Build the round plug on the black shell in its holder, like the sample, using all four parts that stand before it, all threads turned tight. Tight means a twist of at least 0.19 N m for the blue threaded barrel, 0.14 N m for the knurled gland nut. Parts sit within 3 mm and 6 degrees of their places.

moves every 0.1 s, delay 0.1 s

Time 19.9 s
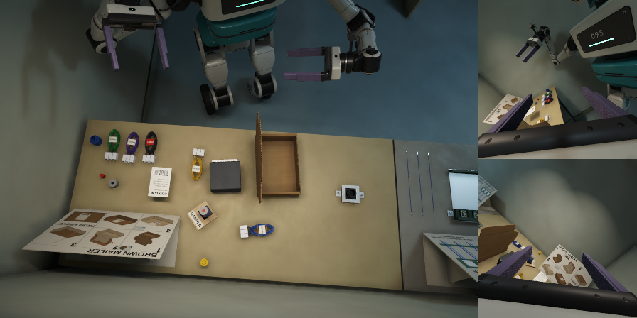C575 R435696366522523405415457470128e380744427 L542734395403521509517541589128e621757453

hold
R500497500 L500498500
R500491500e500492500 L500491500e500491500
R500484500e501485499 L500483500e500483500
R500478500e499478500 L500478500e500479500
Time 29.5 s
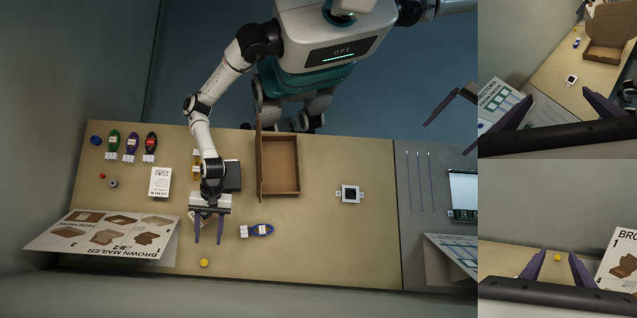C575 R477768248490564424401496510058e466758366 L666733328458570442435522573128e707703437

R491545476504508497500 L528507502495483500500
R492543477503507497500e510499485 L525506502495485500500e489479524
R493537481502505498500e500492487 L519504501496489500500
R493529485501504499500e500493489 L512502501497493501500
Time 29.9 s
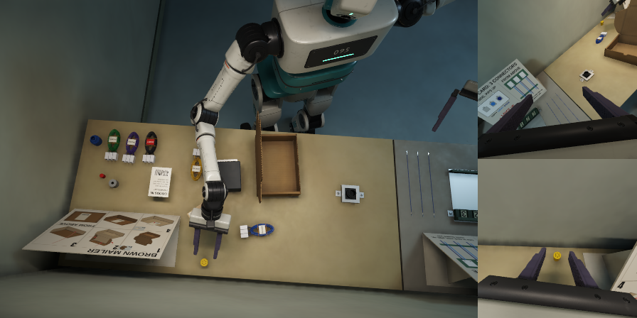C575 R474788238485569429402499520058e473760359 L678736328474565429420526554128e702691450

R495518490e503497493 L506501501
R498509495500501500500e503500496
R499503498500501500500
hold
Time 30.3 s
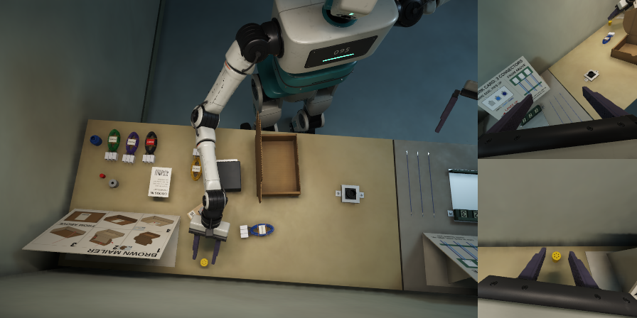C575 R472796234483569430403500524058e473758356 L680736328476564427417526550128e701689453

L500500500
hold
R500501499
R499506497
R498512495
R498517492
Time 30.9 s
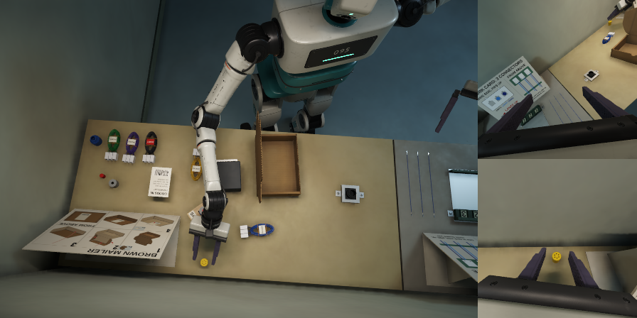C575 R472797234483569430403500524058e474758355 L680736328476564427417526550128e701689453

R498520491
R498517492
R498512495e501497495
R500506497
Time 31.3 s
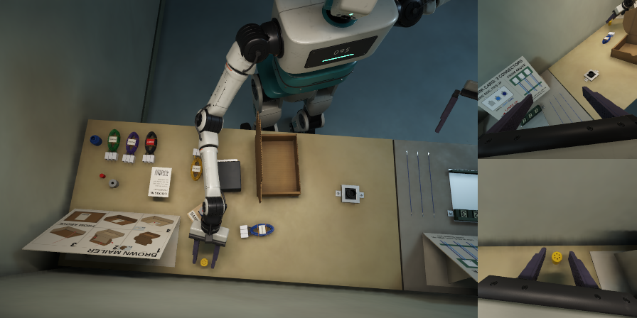C575 R471805230483570430403500524058e477758352 L680736328476564427417526550128e701689453

hold
R500500500
R499500500500500500460
R499500500500500500460
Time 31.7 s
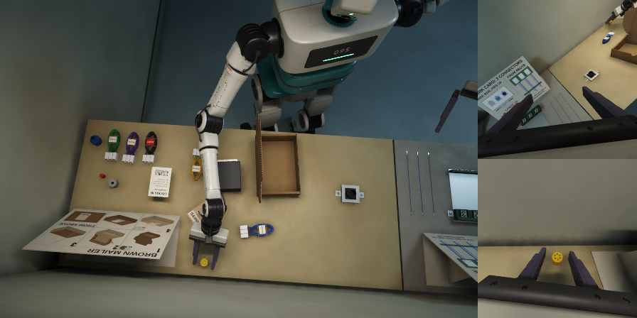C575 R471806229483569430403500524058e477758351 L680736328476564427417526550128e701689453

R500499500500500500460
R500499500500500500460
R500500500500500500465
hold
